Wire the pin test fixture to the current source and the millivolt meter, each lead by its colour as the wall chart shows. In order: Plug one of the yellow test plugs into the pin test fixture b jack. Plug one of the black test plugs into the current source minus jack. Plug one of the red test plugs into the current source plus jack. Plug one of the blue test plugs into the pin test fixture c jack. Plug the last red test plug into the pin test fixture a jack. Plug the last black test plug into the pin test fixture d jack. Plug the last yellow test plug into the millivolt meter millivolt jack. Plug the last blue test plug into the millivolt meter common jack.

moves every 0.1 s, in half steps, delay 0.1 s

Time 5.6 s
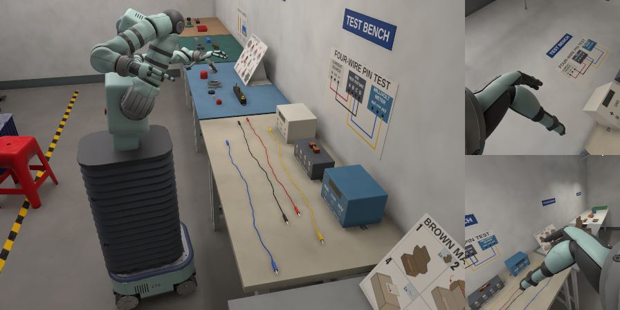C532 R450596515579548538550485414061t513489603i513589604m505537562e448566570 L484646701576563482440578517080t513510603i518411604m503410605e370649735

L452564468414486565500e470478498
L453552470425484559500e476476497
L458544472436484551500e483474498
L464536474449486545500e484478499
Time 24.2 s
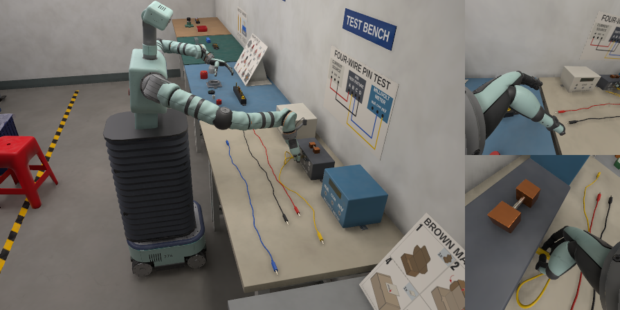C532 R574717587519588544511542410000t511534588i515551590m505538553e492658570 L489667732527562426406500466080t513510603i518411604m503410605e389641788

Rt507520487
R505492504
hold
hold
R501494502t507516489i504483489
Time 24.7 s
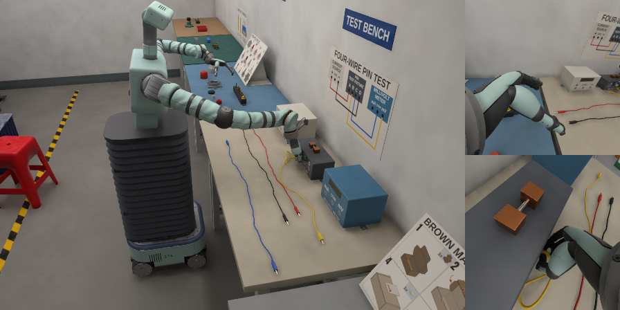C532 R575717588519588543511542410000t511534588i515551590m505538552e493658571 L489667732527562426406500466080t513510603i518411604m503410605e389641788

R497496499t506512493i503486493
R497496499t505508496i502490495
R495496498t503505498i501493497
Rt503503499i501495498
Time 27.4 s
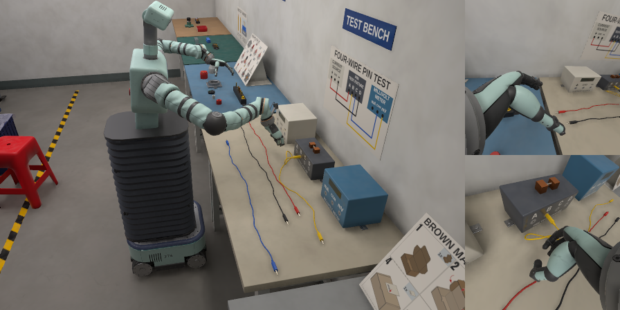C532 R552708610510589544555532423015t513520591i514560592m505536561e484656553 L490667732526561426406500466080t513510603i518411604m503410605e388641788

R439494586498466492500
R440498588498466492500
R442500588495466491500
R444502588495466491500e518514540
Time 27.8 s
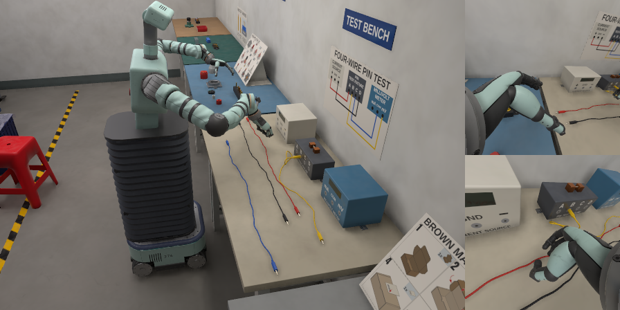C532 R538708629504590543575526439015t514520591i514559592m505536562e485659557 L490667732526562426406500466080t513510603i518411604m503410605e388641788

R444504588496466493500
R445506589496466493500
R445508589498466492500
R447508588498464492500
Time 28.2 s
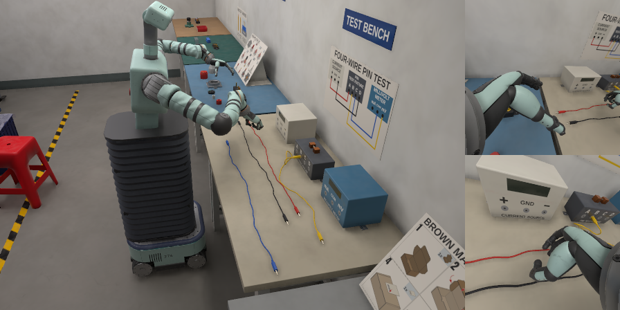C532 R525710652498592540591518463015t514520591i514559592m505536562e490665570 L490667732526562426406500466080t513510603i518411604m503410605e388641788

R450510587495464491500
R452512586495464491500
R456516579497464490500
R462518574497464490500e503510555
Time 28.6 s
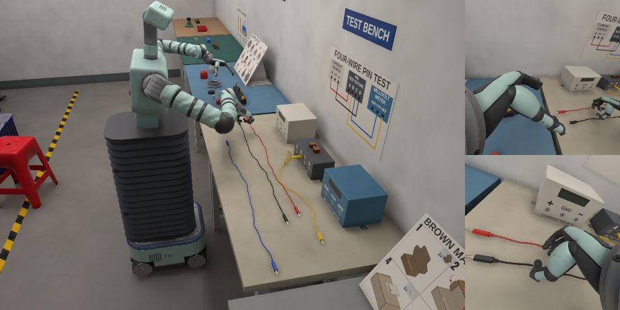C532 R516713669495593536598511486015t514520591i514559592m505536562e491669580 L490667732526561426406500466080t513510603i518411604m503410605e388641788

R469520566495464491500e503504550
R477522555496466493500e501506540
R488520538499474494500e499506525
R498518519500482496500
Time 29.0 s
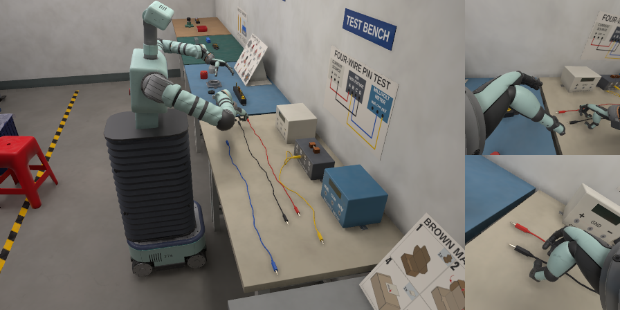C532 R510718684492595530599505512015t514520591i514559592m505536562e492671591 L490667732526561426406500466080t513510603i518411604m503410605e389641788

R501510506501490497500
R500504500
R496500497500498500500
hold
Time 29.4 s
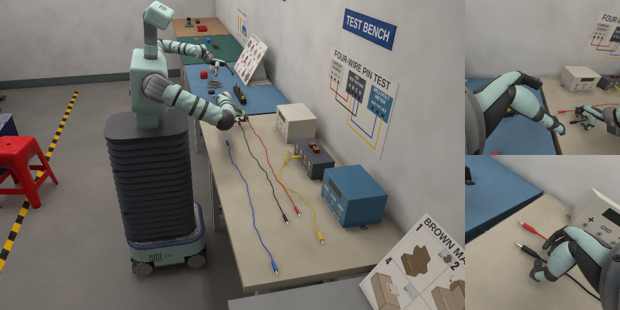C532 R510721686492595530598503519015t514520591i514559592m505536562e492672593 L490667732526562426406500466080t513510603i518411604m503410605e389641788

R499496498
hold
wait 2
R500496496
hold
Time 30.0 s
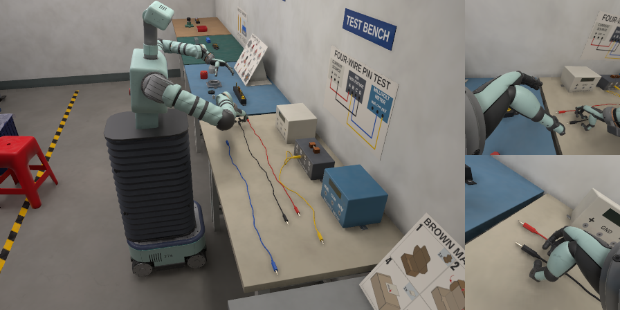C532 R510721685491595529598503519015t514520591i514559592m505536562e492672593 L490667732526561426406500466080t513510603i518411604m503410605e388641788

hold
hold
R500504509t501505500i501495500
R503512519
R503518519i501495500
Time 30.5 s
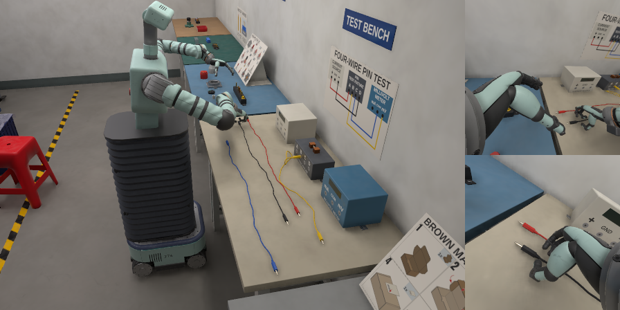C532 R510721686491595529598503519014t514520591i514559592m505536562e492672594 L490667732526561426406500466080t513510603i518411604m503410605e388641788

R501518515i501495500
R500514509502500499500i500495500
R499508503t500501500i500495500
Rt500502500i500495500
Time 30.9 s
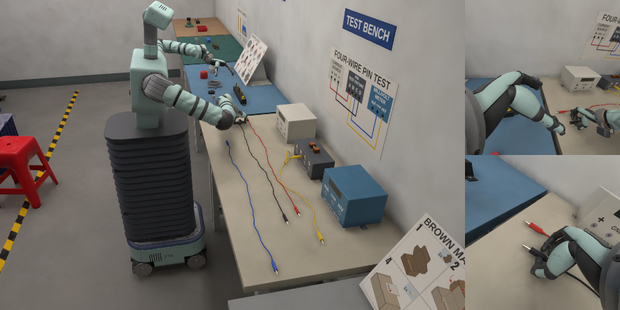C532 R511726690491595530598503519007t515525591i515552592m505536562e491674598 L490667732526561426406500466080t513510603i518411604m503410605e389641788

R497500499t500498500i501495500
Ri501495500
Rt501504498i501496498
Rt501511495i501493495m500500497
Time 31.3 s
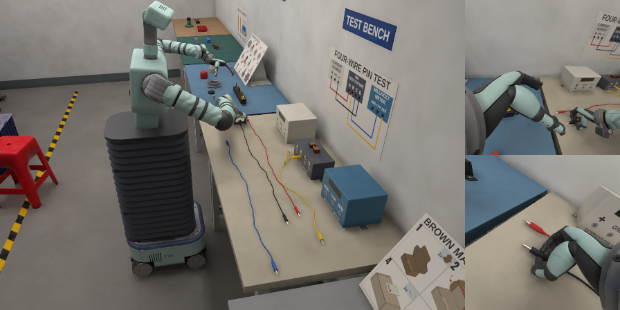C532 R511726690492595530598502519005t515524591i516547592m505536562e490674598 L490667732526561426406500466080t513510603i518411604m503410605e389641788

Rt502516493i502490493
R499494498t501514494
R500476496t501510497i501493497m500500497
R502460490501502502500t501505499i501496499
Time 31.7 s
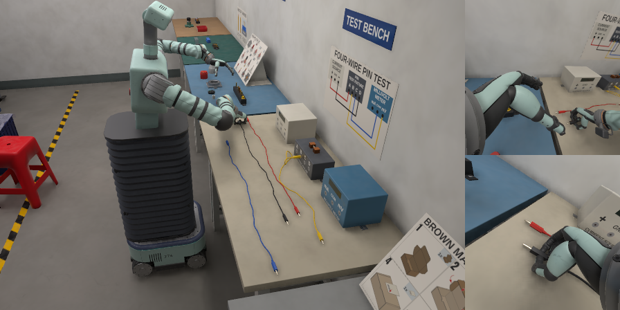C532 R511726690492595530598503519001t515527589i516546590m505537559e490675598 L490667732526561426406500466080t513510603i518411604m503410605e389641788

R504456482502514504500t501505498m500500497e511480490
R505458475504526507500m500500497
R508462469505532509500t501506497
R510470463505534509500t501507497i501495497m500500498
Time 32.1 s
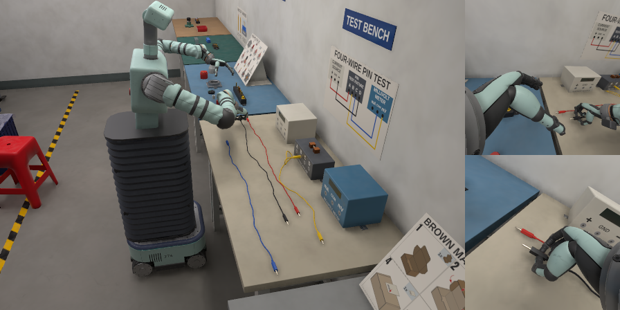C532 R512717686492594533600506506002t515527591i516546591m505537556e492671595 L490667732526561426406500466080t513510603i518411604m503410605e388641788

R513476460505534509500t501508496i501493496m500501498
R514480457505534509500t501510495i501492495
R515486456503534510500t501508496i500494497
R517488455503536510500t501507497i500495498m500501499
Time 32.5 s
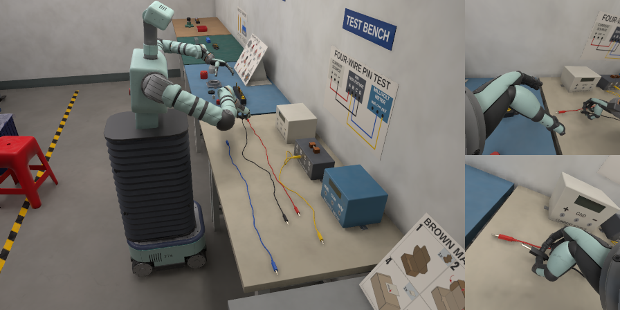C532 R515712679494592538598513483002t514527590i516546591m505537554e492671591 L490667732526561426406500466080t513510603i518411604m503410605e388641788

R518490452504536507500t502506497i501496498e502494481
R516494453505534509500i501496498
R519496454505534509500
R521498453503536510500
